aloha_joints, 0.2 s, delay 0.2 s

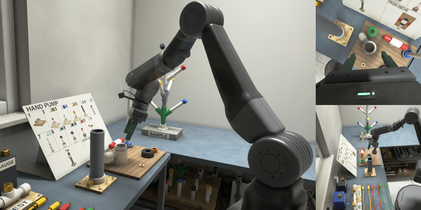R joints -2 46 71 22 54 -69, 664 23 145, 18 31 -94, 85 -52 -1, 79. Torso joints 470. Base. Camera -146 614 476, 72 -67 -20, -67 -74 6
[-0.027, 0.803, 1.240, 0.381, 0.939, -1.197, 0.72, 0.470, 0.000, 0.000, 0.000]

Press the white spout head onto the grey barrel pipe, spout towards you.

[-0.023, 0.837, 1.234, 0.389, 0.915, -1.228, 0.72, 0.470, 0.000, 0.000, 0.000]
